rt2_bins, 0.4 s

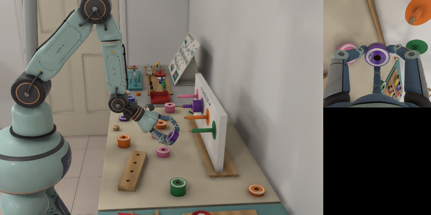R 494 -6 93, 79 -2 -61, 39 -75 54, 51, tips 0 -33 146, 30 17 146, -29 17 146. Base. Camera 349 -1236 729, 8 92 -38, 100 -8 1

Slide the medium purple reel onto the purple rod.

0 137 196 149 134 64 131 190 128 128 128 128 128 128 128 128 128 128 128 128
